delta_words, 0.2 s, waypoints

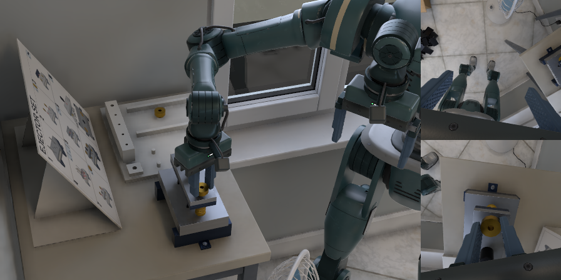R 22 1023 1047, 0 100 0, -79 0 -62, 28. L 305 782 909, 0 100 0, -85 0 53, 110. Base. Camera 1171, 3 65 76, 100 -4 0

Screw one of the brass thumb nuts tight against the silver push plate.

R left 1 down 1 near 1 cw 21 close 28 L left 1 near 1 B500500500
